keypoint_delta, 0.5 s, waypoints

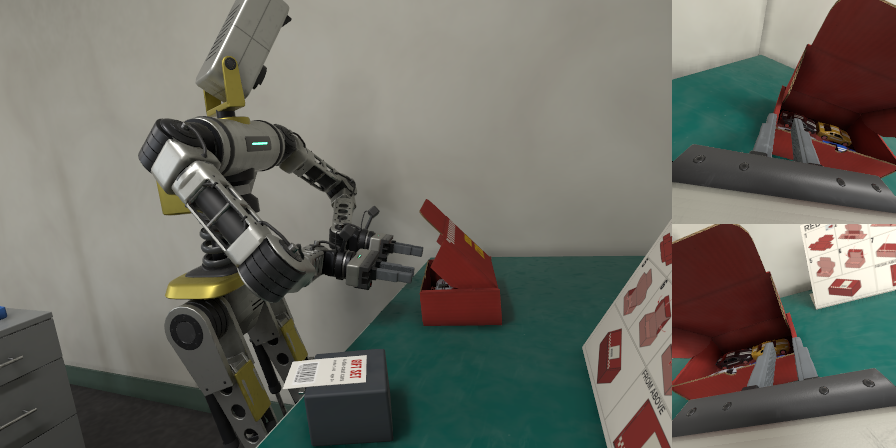R 117 271 882, 93 20 -29, -31 6 -95, 25. L 178 275 1085, 94 25 -24, -22 -9 -97, 22. Base. Camera 379, -2 16 99, 99 13 0

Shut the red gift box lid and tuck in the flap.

R502470523501508533515477520 L559465514477571531465572512 B500500500
